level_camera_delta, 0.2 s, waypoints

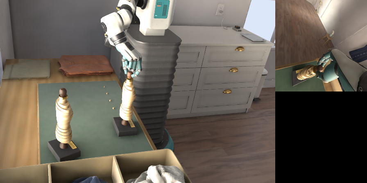R 28 513 1117, 0 100 1, 90 1 -44, 19, tips 15 27 124, 24 60 125, 6 62 125, -10 40 65, -21 39 58. Base. Camera 822, 5 47 88, 99 -11 0

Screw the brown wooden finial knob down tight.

R501500499500544499484t502520495i498490497m500491497r500500497l501500497 B500500500
